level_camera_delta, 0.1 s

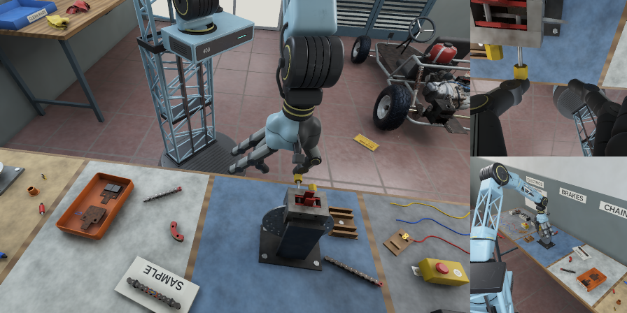R 134 461 386, 1 100 1, -99 1 10, 59, tips 0 -41 175, 30 124 158, 0 41 178, -30 123 158. Camera 676, 3 74 68, 100 -3 0

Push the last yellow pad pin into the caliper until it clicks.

R498500485499503500503t500497500i500501499m500500500r500501499
